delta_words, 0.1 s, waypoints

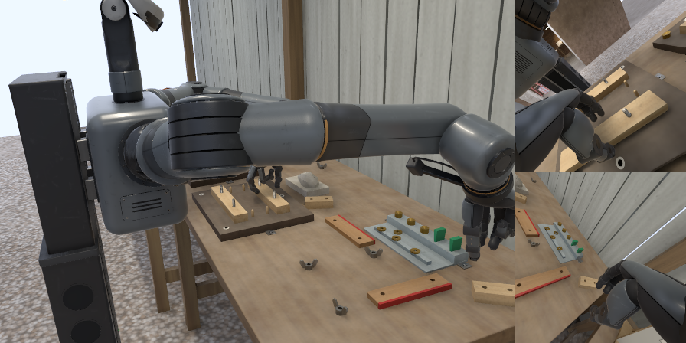R 341 372 649, -1 100 0, 70 0 71, 35, tips 18 27 122, 26 79 125, 6 79 123, -13 40 65. L -1 479 1265, 0 100 0, 93 0 38, 54, tips 16 -11 124, 27 -81 125, 6 -82 125, -13 -40 64. Base. Camera 542, -2 32 95, 100 6 0

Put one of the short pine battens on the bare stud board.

R right 29 down 30 away 29 ccw 5 open 33t499478501i501510500m500509501r500500502 L left 6 up 20 away 13 ccw 4 open 1t500500500i500500500m500500500r500500502
